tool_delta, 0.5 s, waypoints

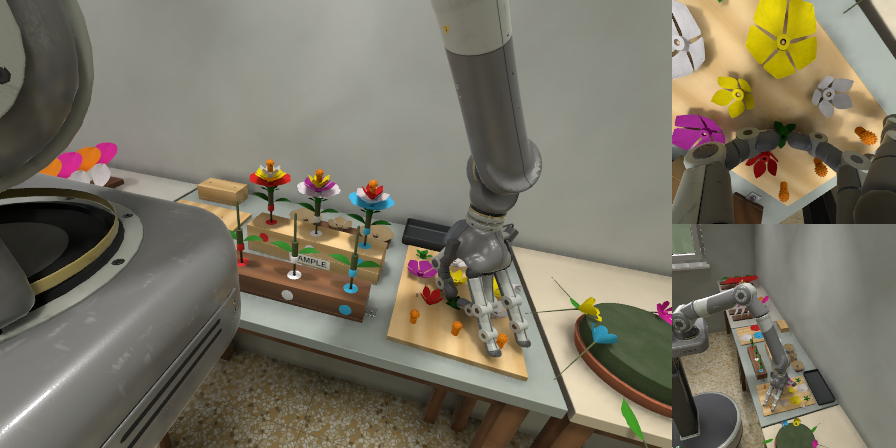R 273 424 483, 0 100 0, 40 0 -91, 9, tips 0 -18 158, 30 124 157, 0 14 161, -30 119 162. Base. Camera 451, 4 49 87, 100 -8 0

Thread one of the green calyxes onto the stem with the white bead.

R500500489500500500495t500502499i500490508m500497498r500500500 B500500500
